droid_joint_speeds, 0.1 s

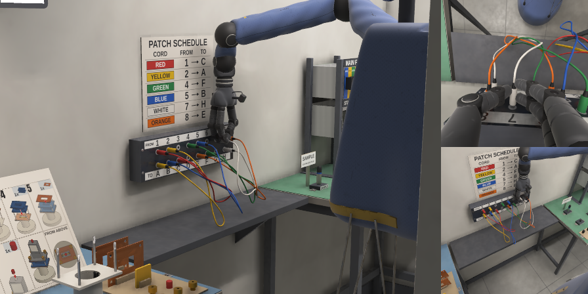R joints 119 36 -123 97 -72 21 57, 808 -266 1074, 0 0 -100, -1 100 0, 5, tips 0 -16 176, 15 9 178, -15 12 177. Torso joints 723. Base. Camera -636 1636 1481, 60 -78 -18, -79 -61 0

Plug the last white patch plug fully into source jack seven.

[-0.02, -0.04, 0.00, -0.08, 0.00, 0.01, -0.04, 1.00, 0.000, 0.000, 0.000, 0.000, 0.000, 0.000, 0.000, 0.000, 0.000, 0.000, 0.000, 0.000, 0.00]
